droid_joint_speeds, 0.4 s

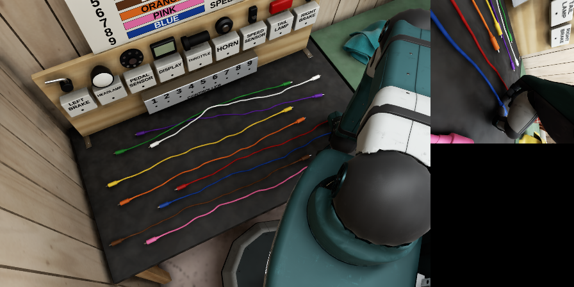R joints 92 93 97 -57 -44, 32 -455 -1, -43 -27 -86, 53 -85 0, 1, tips 18 35 106, 18 58 107, 6 44 71. Torso joints 935. Base. Camera 188 181 990, 21 -39 -90, -92 -39 -4

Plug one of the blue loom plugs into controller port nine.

[0.00, -0.09, 0.10, -0.02, 0.00, 1.00, -0.001, 0.001, 0.003, 0.000, 0.000, 0.002, 0.000, 0.000, -0.009, 0.000, 0.000, 0.000, 0.000]
